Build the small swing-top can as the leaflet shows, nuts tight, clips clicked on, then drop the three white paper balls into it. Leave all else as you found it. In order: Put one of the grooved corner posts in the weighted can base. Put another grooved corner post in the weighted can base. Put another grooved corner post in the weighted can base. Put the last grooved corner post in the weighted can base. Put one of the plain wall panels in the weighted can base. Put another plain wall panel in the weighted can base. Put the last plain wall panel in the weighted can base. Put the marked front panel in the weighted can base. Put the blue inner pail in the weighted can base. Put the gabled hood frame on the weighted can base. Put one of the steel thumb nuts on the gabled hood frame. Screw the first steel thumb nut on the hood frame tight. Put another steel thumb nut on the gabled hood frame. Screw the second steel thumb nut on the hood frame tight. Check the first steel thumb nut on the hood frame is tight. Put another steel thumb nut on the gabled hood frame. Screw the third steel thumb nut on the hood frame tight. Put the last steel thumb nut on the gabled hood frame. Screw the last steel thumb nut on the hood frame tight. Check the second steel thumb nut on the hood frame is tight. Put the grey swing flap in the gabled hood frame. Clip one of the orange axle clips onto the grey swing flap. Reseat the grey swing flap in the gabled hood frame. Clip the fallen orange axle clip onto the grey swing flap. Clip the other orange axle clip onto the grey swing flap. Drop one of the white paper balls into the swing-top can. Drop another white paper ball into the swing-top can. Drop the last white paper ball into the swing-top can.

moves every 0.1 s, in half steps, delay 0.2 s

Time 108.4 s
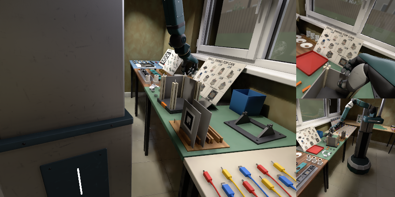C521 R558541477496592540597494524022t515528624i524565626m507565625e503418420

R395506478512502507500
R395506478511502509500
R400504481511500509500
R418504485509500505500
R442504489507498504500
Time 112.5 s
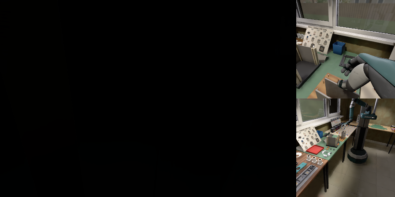C521 R558543389488583555598500521022t515528624i524565626m507565625e534413348

R496564502504502500500
R497550501504502500500
R498538499
R501530498
R503516499
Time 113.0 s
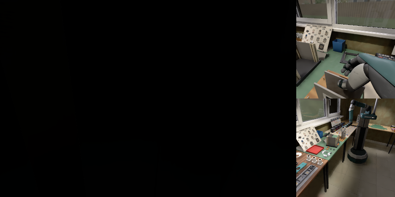C521 R558555390489581558598500519022t515528624i524565626m507565625e536426351

hold
hold
Rt500505500i500494500m500495500
R500500500
Rt500505500i500494500m500495500
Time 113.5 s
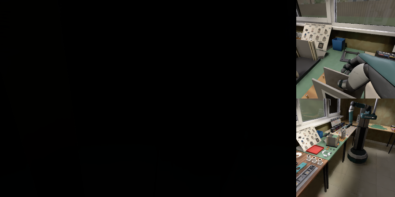C521 R558559389489580558598500519022t515528624i524565626m507565625e537431352

Rt500505500i500494500m500495500
Rt500505500i500494500m500495500
Rt500505500i500494500m500495500
Rt500505500i500494500m500494500
Rt500505500m500494500
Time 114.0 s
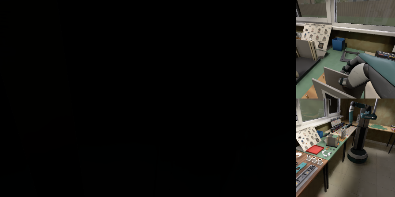C521 R558559389489580558598500519009t515534625i524557626m507559626e537431352

Rt500503499i499497499m500499499
Rt501508497i498495498m499498498
Rt501513495i498493497m499497497
Rt501514495i498493497
Rt501514495i498491497m500495498
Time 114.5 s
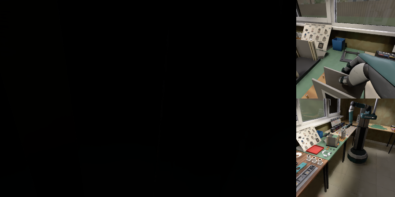C521 R558559389489580558598500519001t515537625i524553626m507553625e537431352

hold
hold
R500484500
R500468500
R500450500
R500434500
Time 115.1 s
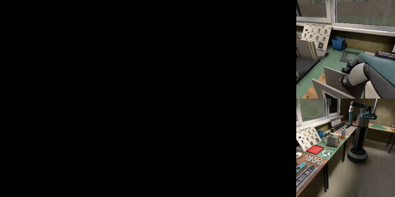C521 R558559389489580558598500519000t515538624i524552626m507553625e537429351

R497420501
R497408501
R499404502
R499404502
R499404502
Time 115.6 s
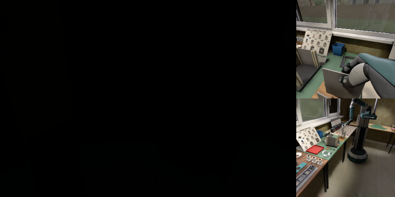C521 R558539389489580558598500519000t515538624i524552626m507553625e534410347

R499404502
R497404501
R498402499
R502404497
R505406491500502500500
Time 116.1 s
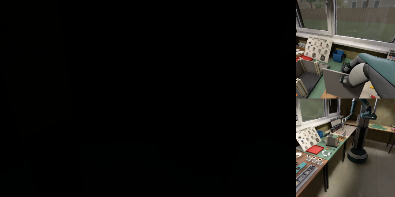C521 R558512389489580558598500519000t515538624i524552626m507553625e524386336

R517414475500506500500
R531426455500512500500
R544450433500518500500
R552472419500522500500
R556486415499524497500
